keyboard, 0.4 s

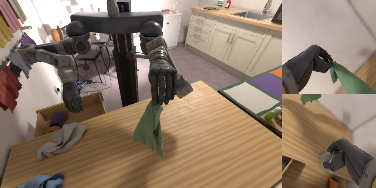R -342 517 486, 0 100 0, 34 0 -94, 40, tips 15 19 124, 21 74 125, 4 75 125, -13 75 122, -28 77 109. L 39 277 274, -1 71 -71, 1 71 71, 0, tips 16 -42 123, 21 -55 125, 4 -54 124, -13 -51 122, -28 -53 109. Base. Camera 1449, -2 67 74, 100 3 0

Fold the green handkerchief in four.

L> a49 s17 e4 B -6 3 4.3
